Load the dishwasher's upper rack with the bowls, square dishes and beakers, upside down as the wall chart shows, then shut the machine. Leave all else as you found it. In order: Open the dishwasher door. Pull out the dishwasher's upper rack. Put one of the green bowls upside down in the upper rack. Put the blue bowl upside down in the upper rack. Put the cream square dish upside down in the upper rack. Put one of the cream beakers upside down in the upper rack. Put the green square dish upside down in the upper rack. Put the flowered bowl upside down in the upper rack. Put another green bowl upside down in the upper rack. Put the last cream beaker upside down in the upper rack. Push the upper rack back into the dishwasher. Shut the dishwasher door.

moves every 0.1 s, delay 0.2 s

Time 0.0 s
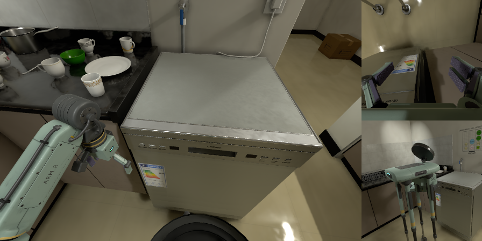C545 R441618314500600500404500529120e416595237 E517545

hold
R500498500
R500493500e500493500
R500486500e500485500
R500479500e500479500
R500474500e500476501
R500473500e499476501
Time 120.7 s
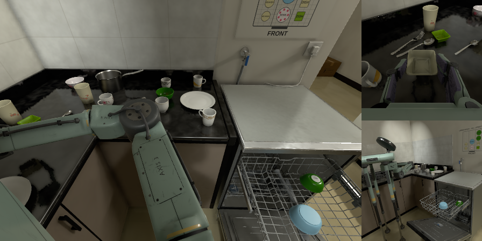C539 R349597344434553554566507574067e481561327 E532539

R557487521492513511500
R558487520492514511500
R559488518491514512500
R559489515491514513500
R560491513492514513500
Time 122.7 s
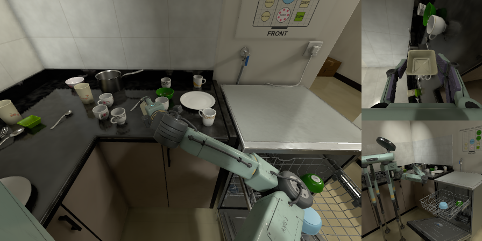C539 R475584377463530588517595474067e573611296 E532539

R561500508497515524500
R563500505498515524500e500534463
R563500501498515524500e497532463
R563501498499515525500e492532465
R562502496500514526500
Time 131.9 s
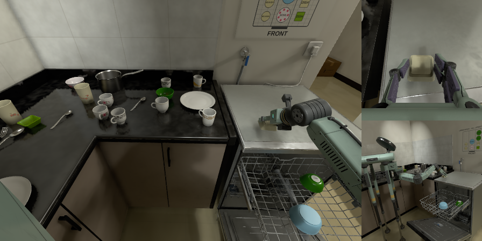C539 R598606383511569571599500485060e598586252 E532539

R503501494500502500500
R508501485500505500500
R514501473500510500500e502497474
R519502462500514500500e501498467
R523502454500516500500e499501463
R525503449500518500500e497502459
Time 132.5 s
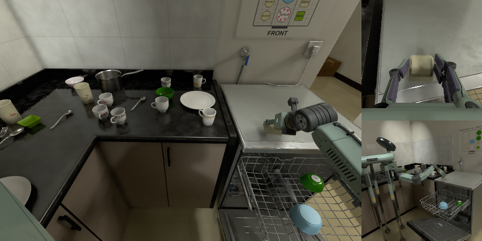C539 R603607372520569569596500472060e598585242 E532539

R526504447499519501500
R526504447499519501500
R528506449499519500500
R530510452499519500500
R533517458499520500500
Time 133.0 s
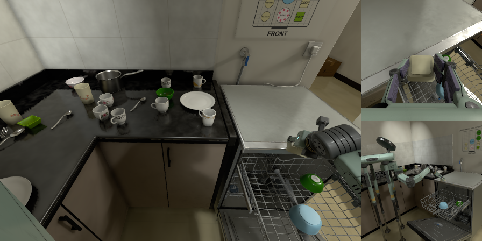C539 R616609345541569559582500442060e595588221 E532539

R535524465500520500500
R537531470500520500500
R540535472500520500500
R540536475499519500500
R540536475499520500500
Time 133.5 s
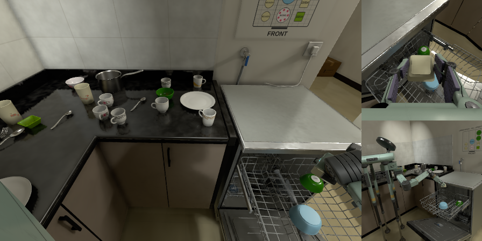C539 R635622327559569541556501417060e592595213 E532539

R539535475500520499500
R539536474500520499500
R539536474500520500500
R538536475500519500500
R535537478500517500500
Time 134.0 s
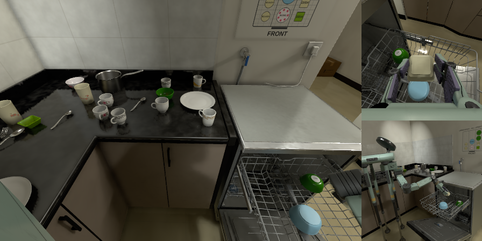C539 R658643311570570514519501402060e590604215 E532539

R531538480500516500500
R523543486500512500500
R514545491499507499500
R507547496
R501545500500501500500e495516508
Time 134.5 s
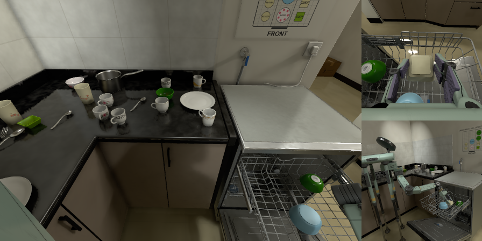C539 R671663303572570499498500400060e589614222 E532539

R499541501
R499535501
R499528501
R500520500
R500513500
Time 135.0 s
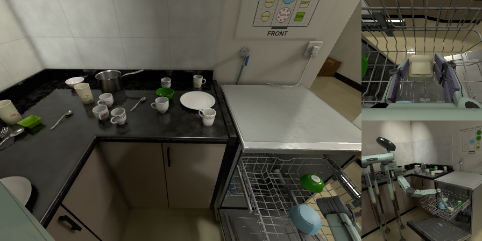C539 R671683303572570498497500400060e586621226 E532539

R500509500
hold
hold
hold
R500500500500500500514
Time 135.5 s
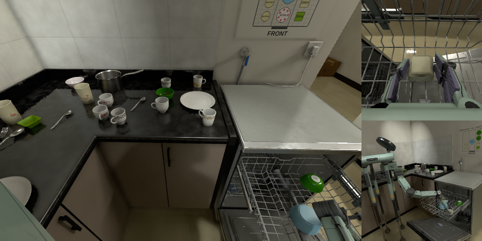C539 R671687303572570498497500400060e585623227 E532539

hold
hold
hold
hold
hold
hold
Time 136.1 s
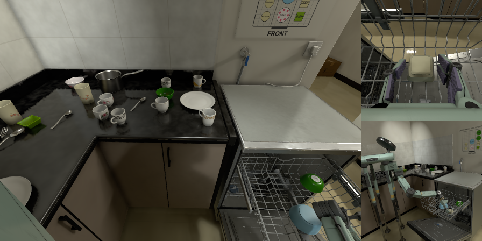C539 R671687303572570498497500400074e585623227 E532539

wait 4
R499498500
R499495500
R497489500
R495481500
R495471500
R496461500
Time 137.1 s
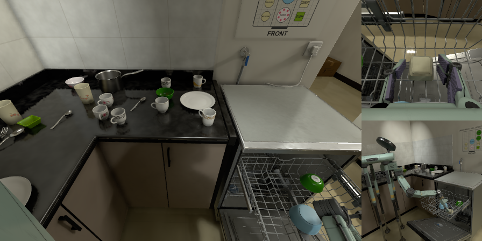C539 R669681303572570498497500400074e586621225 E532539

R499453501
R502448501500499500526
R500447505500498500500
R495448510500497500500
R485451518500495500500
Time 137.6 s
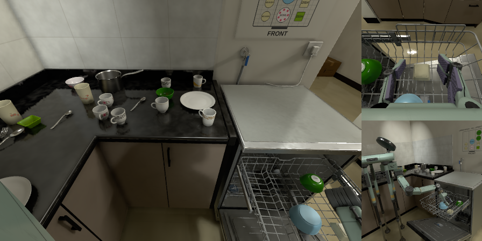C539 R669658304572569499499500400080e589612221 E532539

R478456523500492499500e508478503
R472458528500491499500
R469459530500490499500
R467460530500490499500
R465460530500489499500
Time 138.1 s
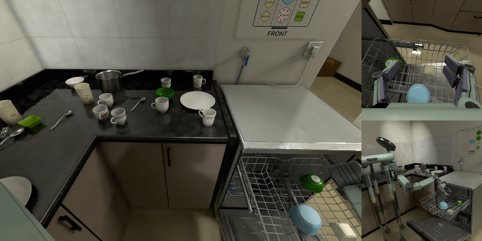C539 R657634316572568509513500401100e593601223 E532539

R463461530501489500500
R462465530501489500500
R461466530500488499500
R459467530500487499500
R458468530501486499500
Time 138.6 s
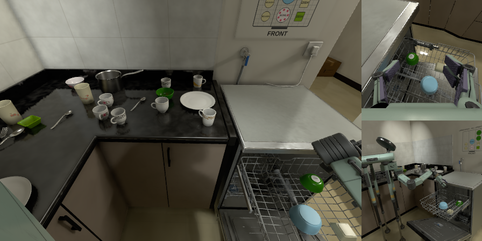C539 R635612334570567526535500406100e596592229 E532539

R456471531501486499500
R456475530501486499500
R454478531501485499500e502486521
R452481533501484499500
R451484533501484499500
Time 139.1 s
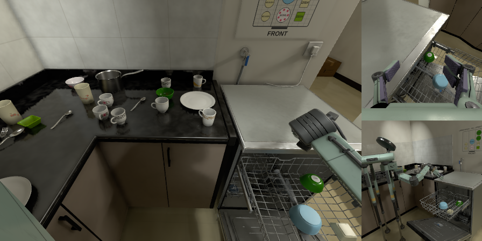C539 R614599348563565543556501417100e598585239 E532539

R451488533501484500500
R449490535501483499500
R451495534501483499500
R449497536502482499500
R451498535502483500500
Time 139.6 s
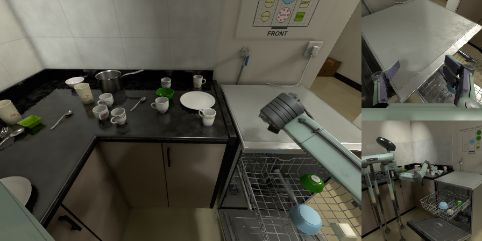C539 R587593367548564560578500437100e598582253 E532539

R449499536501483500500
R451501534501484499500
R450502534502483499500e492500529
R449502534502483500500e490500530
R448502533502484500500e488500532
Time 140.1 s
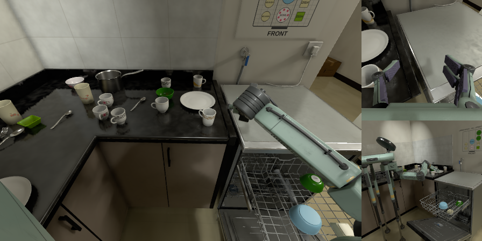C539 R561593385529562573593500464100e594581270 E532539

R449501531502485500500
R449500530501484500500
R451498527501485500500
R458498522502488500500
R468498517502491500500
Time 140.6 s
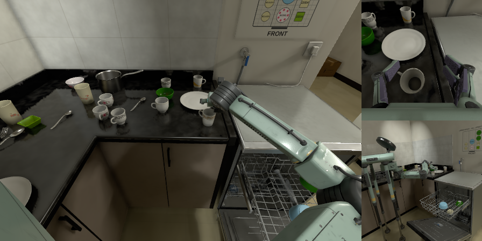C539 R533593402507560580600500491100e587581287 E532539

R479499511501494500500
R491499505
hold
hold
hold
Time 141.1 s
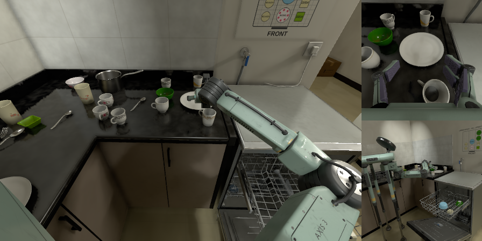C539 R523593407500559581600500501100e583581293 E532539

B504502504
B515507515
B529515530
B541521542
B546524547
B544522545
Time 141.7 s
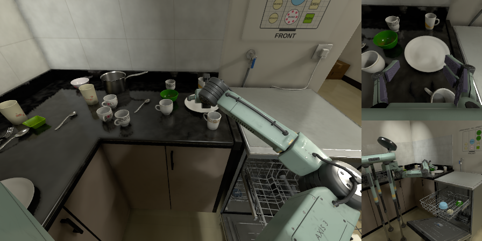C539 R524593407499559581600500501100e583581293 E532539

B534517534
B519509520
hold
hold
hold
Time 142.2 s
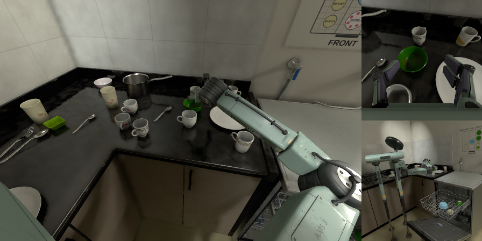C539 R524593407500559581600500500100e583581293 E532539

hold
hold
hold
R494499501500500500486
R485499503501499500500
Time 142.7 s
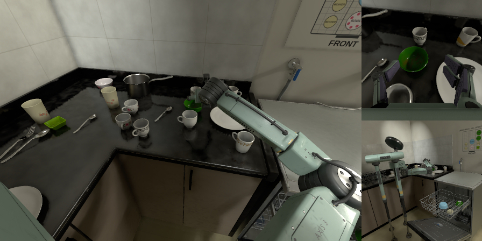C539 R524593407499559581600500501100e583581293 E532539

R473498506502498500500
R463497507503498499500
R453497509503498499500
R448496509504498500500
R447496509504497500500
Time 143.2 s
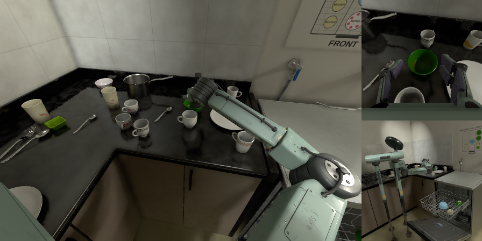C539 R511592409498556583600499503086e576580302 E532539

R447496508504497500500
R444496507503497500500
R445496506503498500500
R445496506504498500500
R446496506504497500500
